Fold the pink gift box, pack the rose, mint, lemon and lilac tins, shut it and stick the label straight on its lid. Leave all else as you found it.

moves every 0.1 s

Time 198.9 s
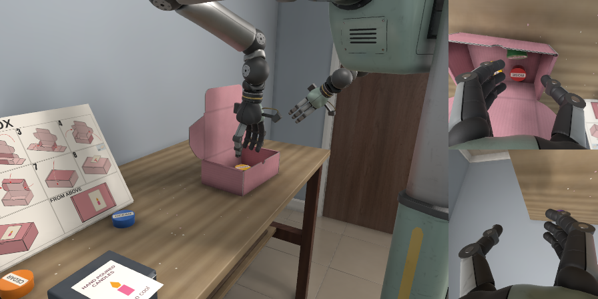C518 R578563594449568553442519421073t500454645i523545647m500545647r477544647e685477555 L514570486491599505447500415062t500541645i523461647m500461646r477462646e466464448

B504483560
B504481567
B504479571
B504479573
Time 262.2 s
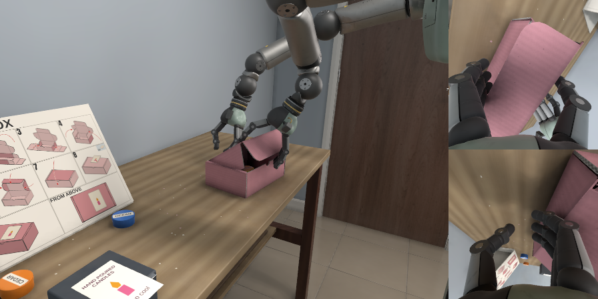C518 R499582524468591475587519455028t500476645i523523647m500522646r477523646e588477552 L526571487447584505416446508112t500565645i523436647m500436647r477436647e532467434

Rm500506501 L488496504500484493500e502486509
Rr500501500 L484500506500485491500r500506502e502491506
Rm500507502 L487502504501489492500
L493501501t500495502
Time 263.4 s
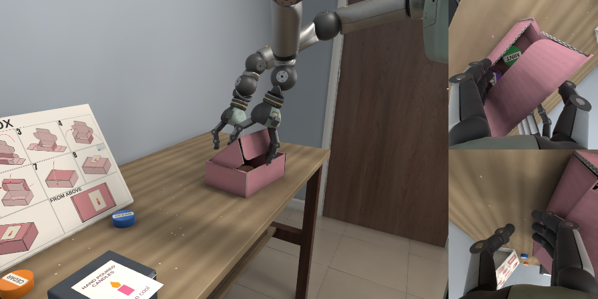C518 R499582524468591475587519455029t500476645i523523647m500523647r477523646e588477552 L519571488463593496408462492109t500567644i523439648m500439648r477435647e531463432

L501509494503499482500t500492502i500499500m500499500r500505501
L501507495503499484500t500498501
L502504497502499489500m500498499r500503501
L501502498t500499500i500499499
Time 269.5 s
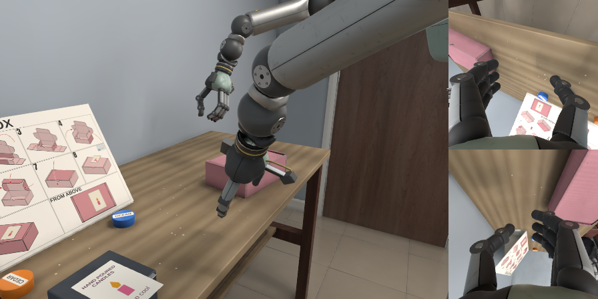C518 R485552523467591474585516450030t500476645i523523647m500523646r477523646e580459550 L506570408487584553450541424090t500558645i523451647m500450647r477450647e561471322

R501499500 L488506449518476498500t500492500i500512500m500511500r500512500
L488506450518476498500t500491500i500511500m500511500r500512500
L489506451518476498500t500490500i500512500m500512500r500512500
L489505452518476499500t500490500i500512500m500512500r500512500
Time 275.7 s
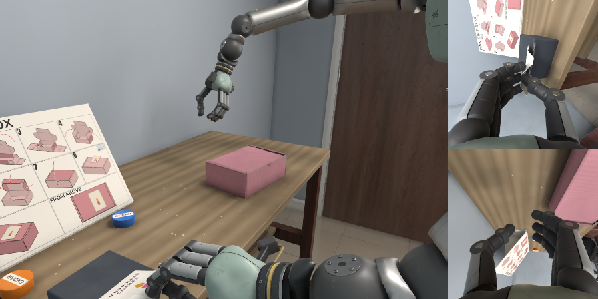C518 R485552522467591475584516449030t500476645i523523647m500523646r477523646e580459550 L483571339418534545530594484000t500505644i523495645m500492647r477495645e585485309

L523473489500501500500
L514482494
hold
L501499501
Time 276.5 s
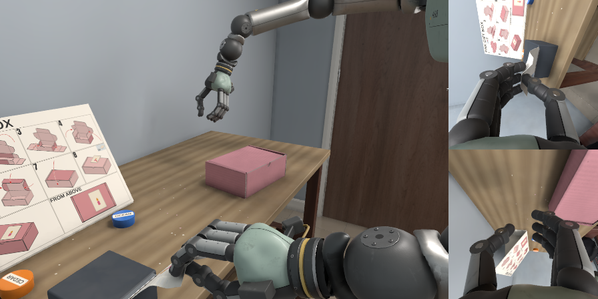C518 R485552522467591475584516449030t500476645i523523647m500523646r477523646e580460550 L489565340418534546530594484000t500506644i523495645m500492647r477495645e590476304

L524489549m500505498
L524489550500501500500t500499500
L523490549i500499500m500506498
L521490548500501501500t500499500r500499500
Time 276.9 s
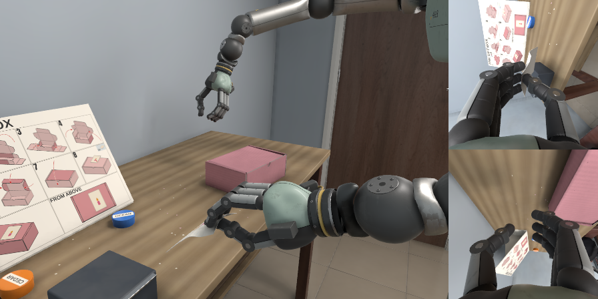C518 R485552523467591475584516449030t500476645i523523647m500523646r477523646e580460550 L500560364418535546530594483000t500507644i523494646m500492647r477494646e592473303

L520490546500502501500
L520490547
L521489551500501500500
L522487555500502500500t500499499e490514508
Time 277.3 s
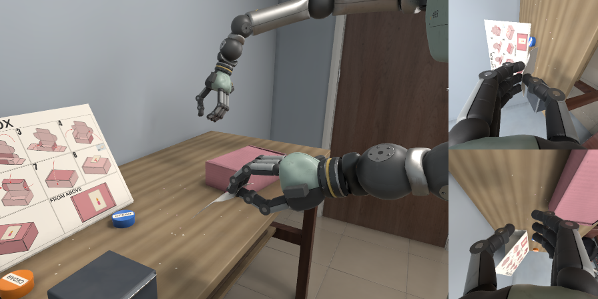C518 R485552522467591475584516449030t500476645i523523647m500523646r477523646e580460550 L509556385419534548530594482000t500507645i523493646m500493647r477493646e591476304

L521487556e487517510
L517488552m500505497
L515488552500502500500
L513488550m500504498
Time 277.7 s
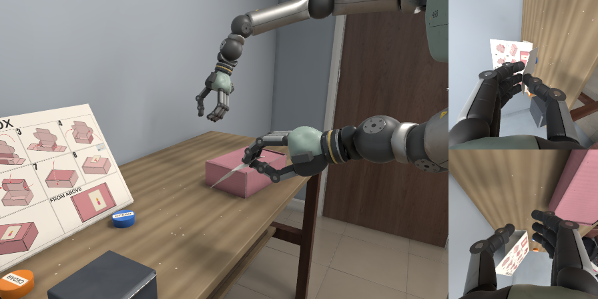C518 R485552522467591475584516449030t500476645i523523647m500523646r477523646e580460550 L516551408420535550529594481000t500507644i523493646m500493647r477493646e586484309

L512487552501502500500
L510488553
L507488555500502500500e479532531
L504489554500502500500e478530535
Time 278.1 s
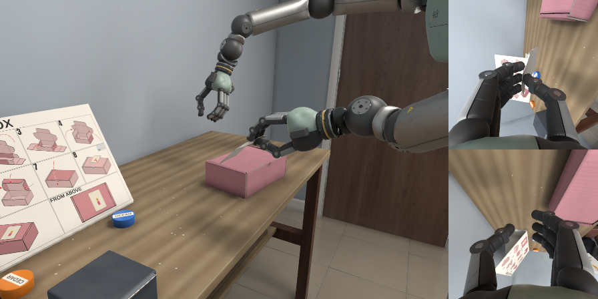C518 R485552522467591475584516449030t500476645i523523647m500523646r477523646e580460550 L519546432422534552529594481000t500507644i523493646m500493647r477493646e579498319

L501490554500503500500e479528538
L498492553e480526540
L496495555500503500500e480525544
L496499554500503500500e482521545
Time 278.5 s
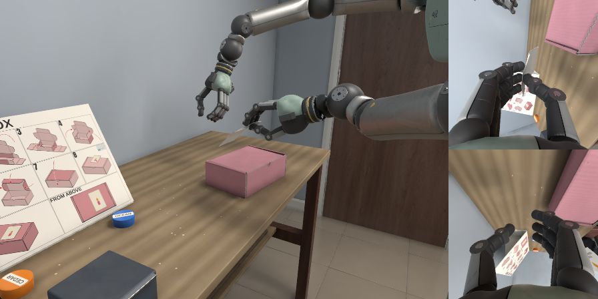C518 R485552523467591475584516449030t500476645i523523647m500523646r477523646e580459550 L518544453424534555528594480000t500507644i523493646m500493647r477493646e571510337

L498503554500503500500e485519547
L500506554e488518548
L504510553500502500500e492518549
L507513553500503500500e496517549
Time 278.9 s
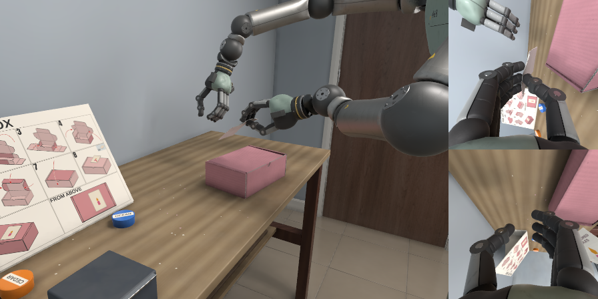C518 R485552523467591475584516449030t500476645i523523647m500523646r477523646e580459550 L518547477425534557527594479000t500507644i523493646m500493647r477493646e566518358

L510514552e499515548
R503500499501500499500t500498500i500502500m500501500r500501500 L512515548500502500500e502513547
R515509494504503493500t500495500i500505500m500505500r500505500 L513517537499502499500e505510537
R527519488508506487500t500495500 L513520524498501498500e507508525
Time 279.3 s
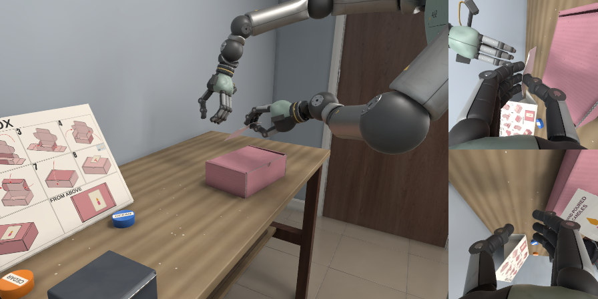C518 R488554522471593478584514448032t500474645i523524647m500524646r477524646e579459549 L522554498427535559527594477000t500507644i523493646m500493647r477493646e567524377

R532523484510507485500 L511522508497500496500e507506512
R532524485510508485500 L510523497496500494500e506504501
R533525486510508484500 L509522492495501493500
R530523487510507485500 L508518492494501492500
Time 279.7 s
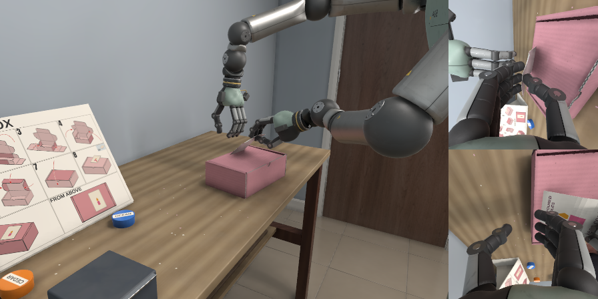C518 R503566516494600496579502439040t500471645i523528647m500528646r477528647e574462540 L527565498431546557535589471000t500507644i523493646m500493647r477493646e570526379

R519514492507505490500 L508517493493500491500
R508504497 L507516495492500491500
L506514497491500489500
L505512498490500488500
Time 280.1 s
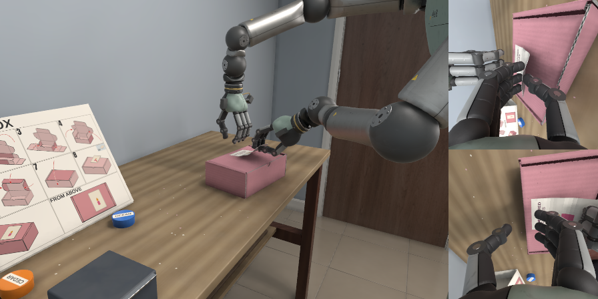C518 R507569515500600500577500436040t500471645i523528647m500528646r477528647e571464534 L529573496440562550548578460000t500507644i523493646m500493647r477493646e572528379

L503507498493500492500
hold
hold
hold
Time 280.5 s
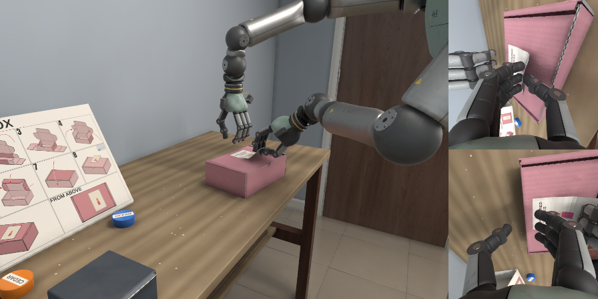C518 R507569515500600500577500436040t500471645i523528647m500528646r477528647e571464534 L530574496443567547552574457000t500507644i523493646m500493647r477493646e574529380

hold
R501499499
R500499498 L500499498
L500499497
hold
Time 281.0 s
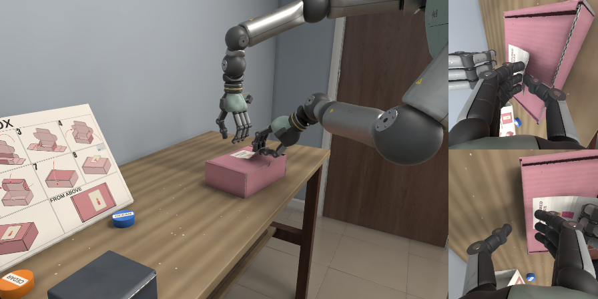C518 R506569515500600500577500436040t500471645i523528647m500528646r477528647e571464533 L530574496443567547552574457000t500507644i523493646m500493647r477493646e574529379

hold
hold
R503510498
R505520497500501500500 L500500500
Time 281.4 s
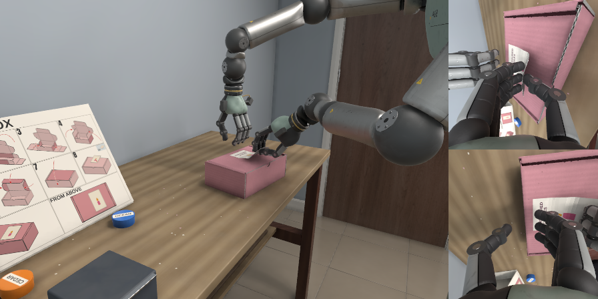C518 R507572514500600500577500436040t500471645i523528647m500528646r477528647e571465533 L529574496443567547552574457000t500508644i523493646m500493647r477493646e574529379

R505521497
R502515498500501501500 L500500500
R501508499 L500500500
hold
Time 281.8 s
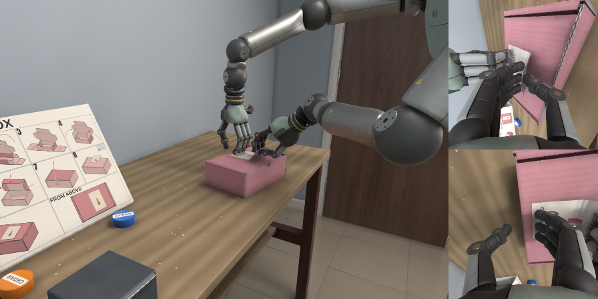C518 R507578514500600500576500435040t500471645i523528647m500528646r477528647e571469532 L529574496443567547552574457000t500507644i523493646m500493647r477493646e574529379

hold
R502499499
hold
R501501499
R501503499
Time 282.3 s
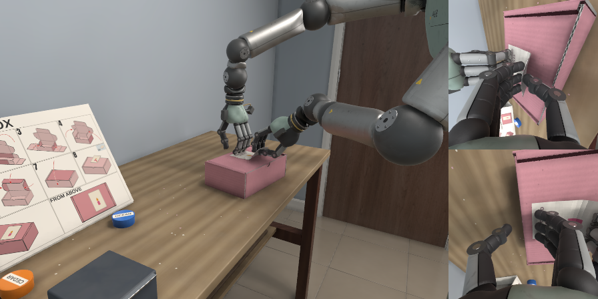C518 R507578514500600500576500435040t500471645i523528647m500528646r477528647e571470532 L529574496443567547552574457000t500508644i523493646m500493647r477493646e574529379

R501504499
R502503499i500501500
R503503498
R505503497501500501500
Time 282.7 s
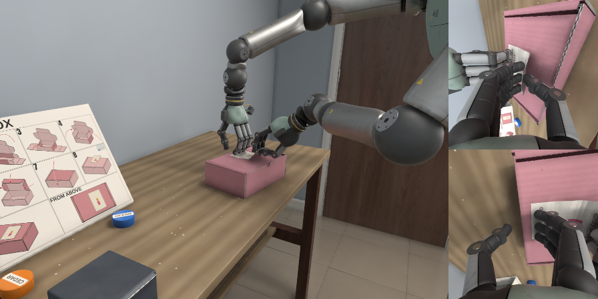C518 R508578514500600500576500435039t500471645i523527646m500527646r477527646e571470531 L529574496443567547552574457000t500508644i523493646m500493647r477493646e574529380

R507503495501500502500m500501501
R508503494501500502500i500503501m500502501r500502501
R509503494
R508503494501500501500i500505502m500505502r500503502
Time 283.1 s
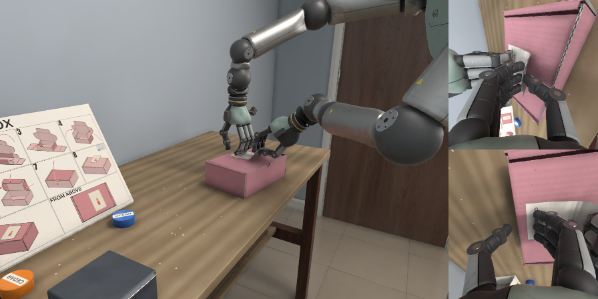C518 R509578512498600501576502435037t500471645i523525646m500525646r477526646e572469534 L529574496443567547552574457000t500508644i523493646m500493647r477493646e574529379

R506503496i500506502r500504502
Rm500506502r500505502
Ri500506502
Rm500506501r500506501
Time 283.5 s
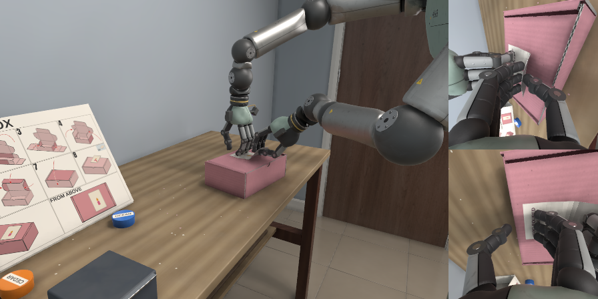C518 R510578511497600502576503435038t500471645i523526646m500526646r477526647e572469535 L529574496443567547552574457000t500508644i523493646m500493647r477493646e574529379

Ri500506501
R503505498r500506501
R503506498i500507501m500505501
hold
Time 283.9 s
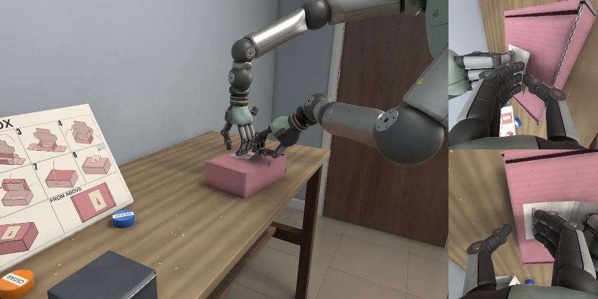C518 R510578511497600501576503435040t500471645i523528646m500528646r477528647e572469535 L529574496443567547552574457000t500508644i523493646m500493647r477493646e574529379

R504507498
Rr500505501
hold
Ri500506502
hold
Lt500499500m500503499
Rr500506501 Lm500501500
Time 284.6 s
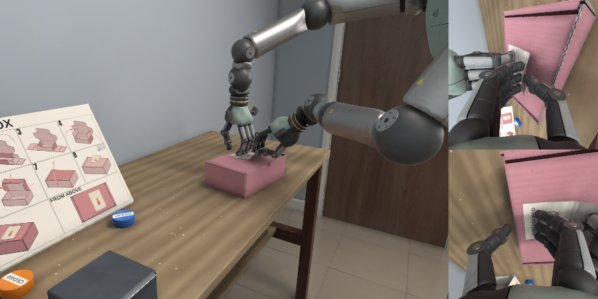C518 R510578511498600501576503435039t500471645i523528646m500528646r477528646e572469535 L529574496443567547552574457000t500508644i523493646m500493647r477493646e574529380

Rm500505502 Lt500501500m500499500
Li500499500r500499500
Lt500502500i500498500m500499500r500498500
Ri500507502 Lt500502500m500499500
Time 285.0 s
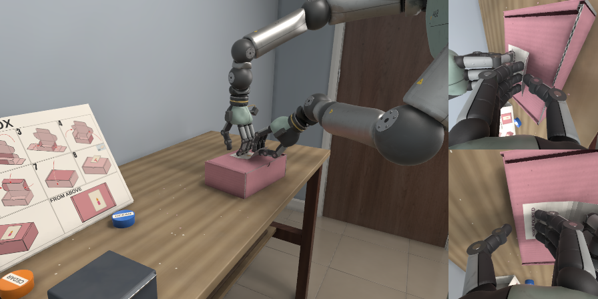C518 R510578511498600501576503435039t500471645i523527646m500528647r477529647e572469535 L529574496443567547552574457000t500509644i523492646m500492647r477492646e574529380

Rr500504501 Lt500504500i500496500m500497500r500496500
Rr500503501 Lt500509500i500493501m500493500r500493501
Rm500506502 Lt500514500i500489501m500490500r500489501
Lt500518500i500487501m500488500r500487501
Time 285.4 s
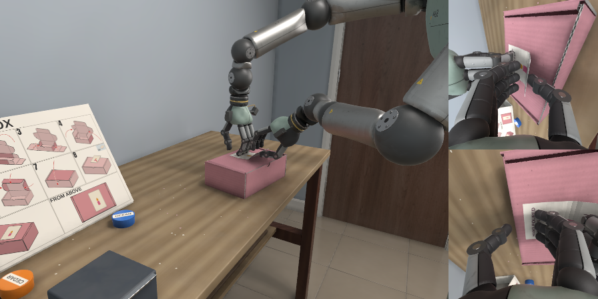C518 R510578511498600501576503435039t500471645i523528646m500528647r477530647e572469535 L529574496443567547552574457015t500518645i523484647m500485647r477484646e574529380

Rr500502501 Lt500518499m500490500r500489500
Lt500515499r500494500
Lt500510499i500497500
Ri500507502r500501501 Lt500501500
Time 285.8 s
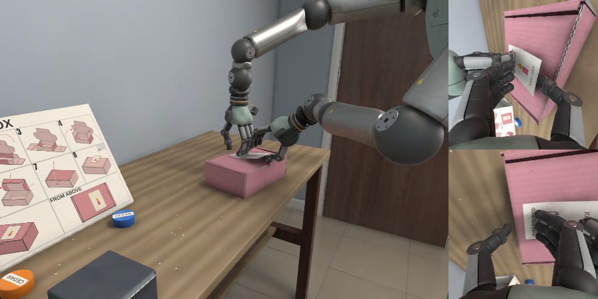C518 R510578511498600501576503435039t500471645i523528647m500528647r477530647e572469535 L529574496443567547552574457038t500533644i523477647m500477647r477476647e574529380

Rm500506501 Lt500495501
Ri500508502 Lt500493501
Rr500501501
Rm500506501
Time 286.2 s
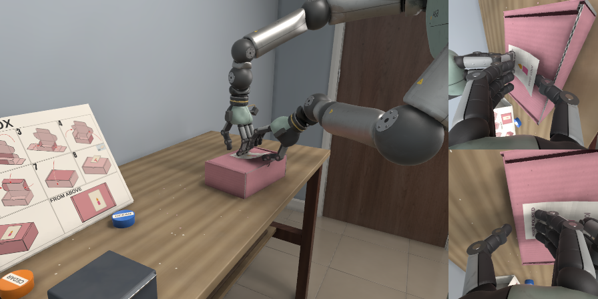C518 R510578511498600501576503435040t500471645i523528647m500528647r477529647e572469535 L529574496443567547552574457033t500528645i523476647m500476647r477476647e574529380

Rr500500501
hold
hold
L501499499499500499500
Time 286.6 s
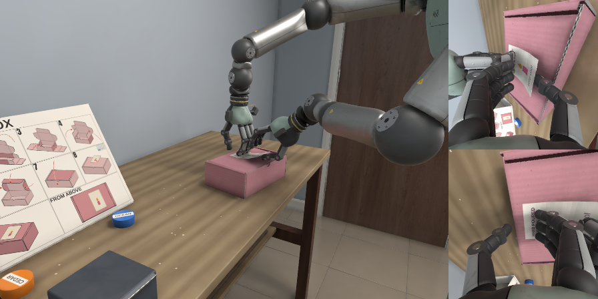C518 R510578511498600501576502435041t500471645i523528647m500529647r477529647e572469535 L529574496443567547552574457032t500526645i523476647m500476647r477476647e574529380

Rm500504501 L503499498497500496500
Rr500499500 L504499497495500494500
Rm500503501 L504500496495500494500
L504499496495500494500
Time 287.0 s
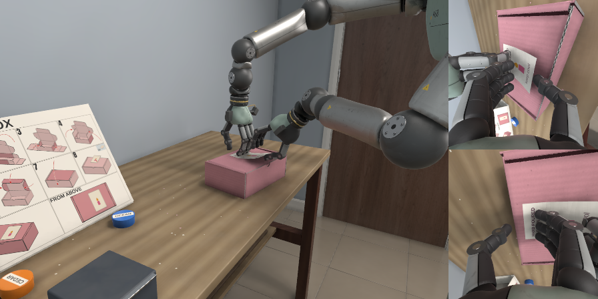C518 R510578511498600501576502435041t500471645i523528647m500529647r477529647e572469535 L531574494448575542557567452032t500526645i523476647m500476647r477476647e578532381

L504499496494500494500
Ri500509501 L504499497495500494500
R503507499501500501500m500502501 L503500496495500494500
L503500497496500495500
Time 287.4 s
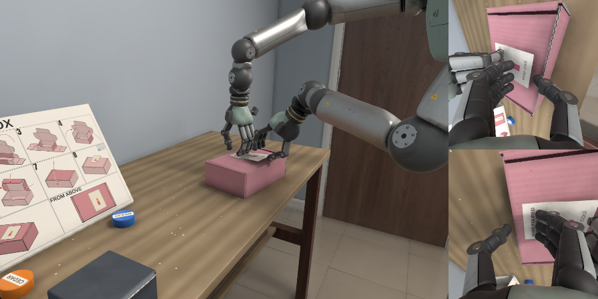C518 R510578511498600501576503435041t500471645i523529647m500529647r477528647e572469535 L532574493455581537562558448032t500526645i523476647m500476647r477476647e584535386

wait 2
Ri500506502m500502501
Ri500505502
hold
Ri500504502
Rm500501501 L500500500
hold
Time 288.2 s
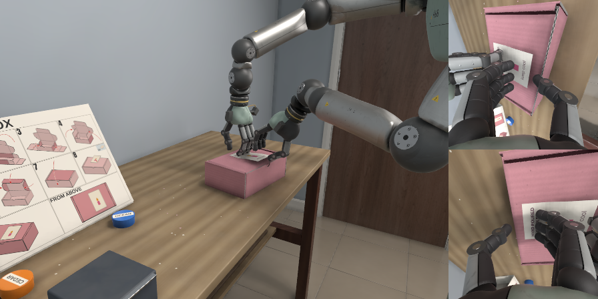C518 R510578511498600502576503435040t500471645i523529647m500528647r477528647e572469535 L533574493456583535563556447032t500526645i523476647m500476647r477476647e586535387

hold
Ri500504502
hold
Ri500503501 L501499497t500502500i500498500m500498500r500498500
L506493485t500505500i500495500m500494500r500494500
R502506499 L511487472499500500500t500508500i500491500m500491500r500491500
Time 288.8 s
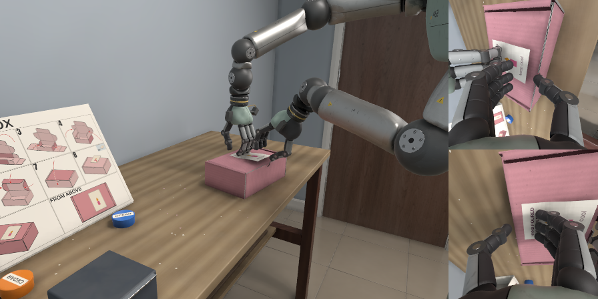C518 R511578511498600501576502435040t500471645i523529647m500528647r477527647e572469534 L534572489456583535564556447037t500528645i523474647m500473647r477473647e587536385

R503499494502500502500 L514485465t500511500i500489499m500489499r500489500
R505492489503501503500i500502501r500501500 L514485464t500510500i500490499m500490499r500490500
R506495488 L514485465i500493500
R507502492501500502500i500498499m500499499 L514485468m500496500
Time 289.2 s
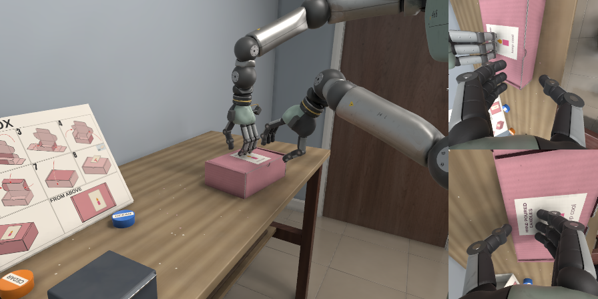C518 R512577507496600504576506435041t500471645i523531648m500529648r477528647e572468535 L540566474457583535564556447057t500538645i523463646m500463646r477463647e596539374

R505506496i500497499 L509491480
R502505499 L503497494
Ri500498500 Lt500501500
R502502501501500501500
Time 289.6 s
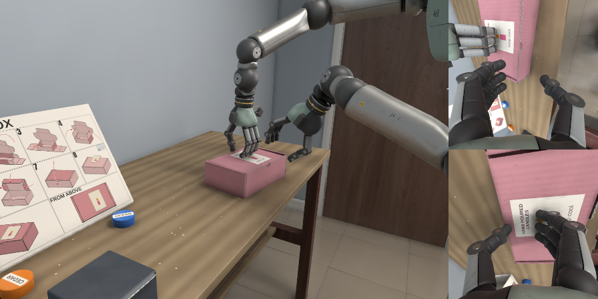C518 R513578507495600504576506435040t500471645i523529646m500528646r477528646e572469535 L541564471457583535563556447059t500539645i523462647m500462646r477462647e601540371

R511496503503500503500i500498500
R520491504505500505500i500498500
R518494501503500505500
R512503497501500502500
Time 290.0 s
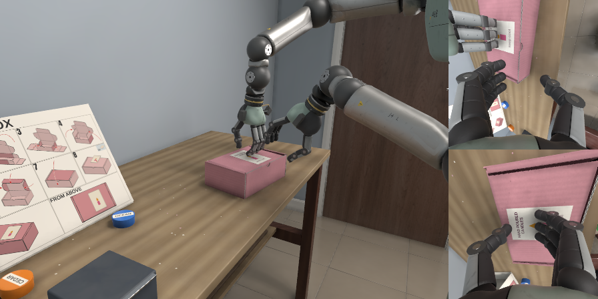C518 R518576508490599509575514435040t500471645i523528647m500528646r477528647e575467542 L541564471457583535564556447060t500539645i523462647m500462646r477462647e601540371

R506507497i500501500
R501506497
Ri500501500 L500500499
R500502498
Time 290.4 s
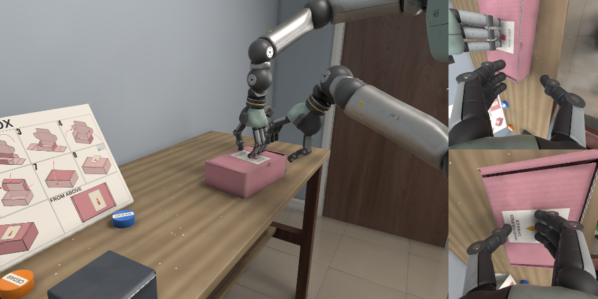C518 R520578507490599509575513436039t500471645i523527646m500527646r477528646e575468542 L541564471457583535564556447060t500539645i523462647m500462646r477462647e601540371

R499496489501500502500
R499491480503500503500
R502495483
R505503489
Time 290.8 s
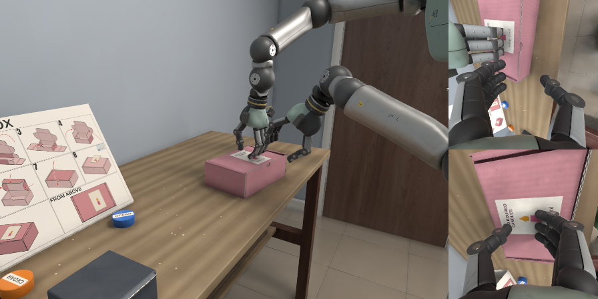C518 R520576501488599512575517436039t500471645i523528646m500528646r477528647e574468539 L541564471457583535564556447060t500539645i523462647m500462646r477462647e601540371

R505507496
R502505499
R501503501
R503502501
